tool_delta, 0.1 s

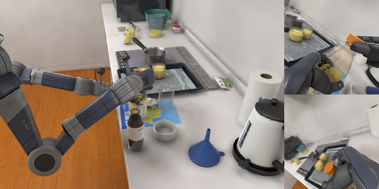R -18 458 846, -32 37 87, 94 0 35, 45, tips 15 6 124, 15 87 125, 7 43 74, -10 41 64, -21 39 58. L -14 579 843, 81 42 -42, -47 1 -88, 52, tips 27 -14 125, 20 -81 125, 4 -82 125, -13 -82 121, -27 -83 109. Camera 678, 0 55 83, 100 1 0

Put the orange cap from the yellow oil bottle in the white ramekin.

R499501500500500500500t500500500i500500500m500500501r500500501l500500501 L495497500500499498486t497482498i500510499m500505500r500503500l500500500
